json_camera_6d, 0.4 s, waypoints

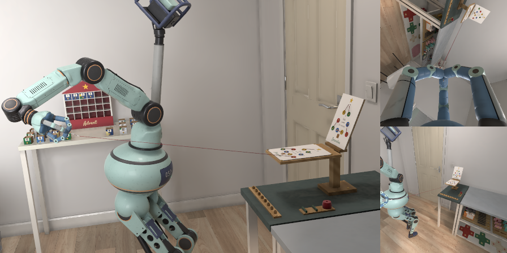R -455 22 1675, 91 34 -24, 25 -91 -34, 0, tips 0 -6 131, 6 4 132, -6 3 132. Base. Camera 1517, -7 -97 -24
{"arm": {"position": [-0.455, 0.022, 1.675], "rotation": [0.334, -0.246, 0.910, 0.254, -0.906, -0.338], "gripper": 0.000, "thumb": [0.000, -0.006, 0.131], "index": [0.006, 0.004, 0.132], "middle": [-0.006, 0.003, 0.132]}, "base": [0.000, 0.000, 0.000]}

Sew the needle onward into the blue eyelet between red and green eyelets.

{"arm": {"position": [-0.348, 0.034, 1.597], "rotation": [0.158, -0.255, 0.954, 0.246, -0.926, -0.288], "gripper": 0.000, "thumb": [0.000, -0.001, 0.128], "index": [-0.004, -0.002, 0.124], "middle": [0.004, -0.001, 0.125]}, "base": [0.000, 0.000, 0.000]}
